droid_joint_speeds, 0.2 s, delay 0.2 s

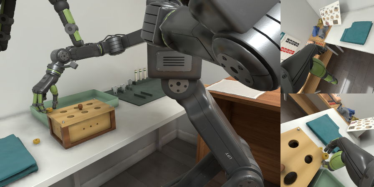R joints 72 11 -84 72 81 -51 -13, 522 92 884, -1 0 -100, 33 94 -1, 31, tips 15 24 124, 24 69 125, 6 70 125, -10 41 64, -22 39 58. L joints 103 121 -53 128 99 -99 26, 203 481 1174, -1 0 -100, -94 -34 1, 96, tips 15 12 123, 21 -106 124, 4 -106 125, -13 -107 122, -28 -104 102. Torso joints 435. Base. Camera -26 768 1192, 22 -92 -31, -97 -22 -3

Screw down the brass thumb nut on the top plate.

[-0.01, -0.27, 0.19, -0.62, 0.39, -0.52, -1.20, 0.82, 0.000, 0.011, 0.000, 0.001, 0.018, 0.002, 0.000, -0.016, 0.000, 0.000, 0.000, 0.000, 0.000, 0.000, 0.000, 0.00, 0.00, 0.01, 0.01, 0.00, -0.01, 0.01, 0.00, 0.000, 0.000, 0.000, 0.000, 0.000, 0.000, 0.000, 0.000, 0.000, 0.000, 0.000, 0.000, 0.000, 0.000, 0.000, 0.000, 0.000, 0.000, 0.00]
